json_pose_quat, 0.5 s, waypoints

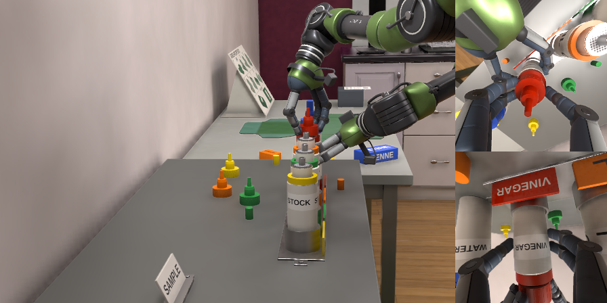R 435 -212 96, 84 -14 -53, 17 99 0, 49, tips 0 -34 145, 12 33 146, -12 33 146. L 444 -213 165, -3 -3 -100, 71 70 -4, 38, tips 0 28 145, 12 -28 147, -12 -27 147. Base. Camera 394 1327 483, 15 -96 -23, -99 -14 -3
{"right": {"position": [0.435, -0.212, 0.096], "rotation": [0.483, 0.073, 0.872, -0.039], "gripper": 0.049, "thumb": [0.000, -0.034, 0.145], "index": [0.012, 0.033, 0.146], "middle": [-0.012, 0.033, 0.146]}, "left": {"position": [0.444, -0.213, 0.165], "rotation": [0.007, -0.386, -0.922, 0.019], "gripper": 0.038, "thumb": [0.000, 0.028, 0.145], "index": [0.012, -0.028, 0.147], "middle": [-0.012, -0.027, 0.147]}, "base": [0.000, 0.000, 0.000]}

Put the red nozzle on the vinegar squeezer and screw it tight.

{"right": {"position": [0.435, -0.214, 0.096], "rotation": [0.483, -0.053, 0.873, 0.027], "gripper": 0.035, "thumb": [0.000, -0.022, 0.142], "index": [0.012, 0.022, 0.144], "middle": [-0.012, 0.021, 0.144]}, "left": {"position": [0.444, -0.214, 0.165], "rotation": [0.012, -0.807, -0.590, 0.010], "gripper": 0.023, "thumb": [0.000, 0.015, 0.141], "index": [0.012, -0.015, 0.144], "middle": [-0.012, -0.016, 0.144]}}
